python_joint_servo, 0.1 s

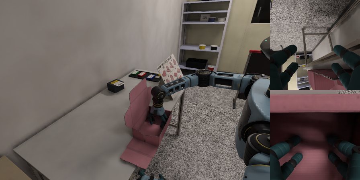R joints 85 13 -96 69 -92 82 50, 532 -36 837, 0 0 -100, -99 -11 0, 45, tips 19 -32 130, 19 29 130, -19 33 130, -19 -32 130. L joints 83 89 -120 109 -34 34 -16, 405 282 792, 32 -70 -63, 94 29 15, 64, tips 19 40 131, 19 -40 131, -19 -40 131, -19 40 131. Torso joints 638. Base. Camera 201 662 1501, 51 -72 -48, -83 -56 -5
right.servo_j([1.490, 0.232, -1.677, 1.207, -1.597, 1.424, 0.870])
right.gripper.move(0.045)
right.move_thumb(0.019, -0.032, 0.130)
right.move_index(0.019, 0.029, 0.130)
right.move_middle(-0.019, 0.033, 0.130)
right.move_ring(-0.019, -0.032, 0.130)
left.servo_j([1.448, 1.555, -2.087, 1.895, -0.598, 0.585, -0.287])
left.gripper.move(0.064)
left.move_thumb(0.019, 0.040, 0.131)
left.move_index(0.019, -0.040, 0.131)
left.move_middle(-0.019, -0.040, 0.131)
left.move_ring(-0.019, 0.040, 0.131)
torso.move(0.638)
base.move(0.000, 0.000, 0.000)

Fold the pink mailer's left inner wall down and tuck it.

right.servo_j([1.473, 0.224, -1.687, 1.192, -1.606, 1.406, 0.866])
right.gripper.move(0.050)
right.move_thumb(0.019, -0.034, 0.132)
right.move_index(0.019, 0.033, 0.131)
right.move_middle(-0.019, 0.032, 0.131)
right.move_ring(-0.019, -0.034, 0.131)
left.servo_j([1.543, 1.630, -1.933, 2.110, -1.145, 0.682, 0.337])
left.gripper.move(0.065)
left.move_thumb(0.019, 0.041, 0.131)
left.move_index(0.019, -0.041, 0.131)
left.move_middle(-0.019, -0.041, 0.131)
left.move_ring(-0.019, 0.042, 0.131)
torso.move(0.637)
